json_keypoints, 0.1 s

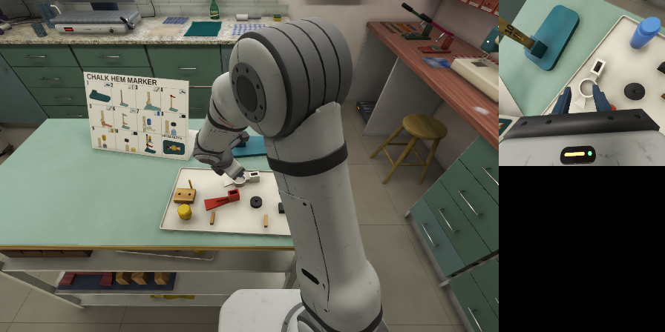R 530 196 84, 45 -24 -86, -72 -66 -19, 41. Base. Camera 3 150 667, 68 0 -73, 0 -100 0
{"arm": {"points": [475.6, 225.1, 187.3, 551.5, 216.1, 90.0, 507.7, 176.0, 78.4]}, "base": [0.0, 0.0, 0.000]}

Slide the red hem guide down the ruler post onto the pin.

{"arm": {"points": [462.2, 248.2, 179.8, 534.7, 218.5, 84.1, 485.9, 183.4, 77.1]}}
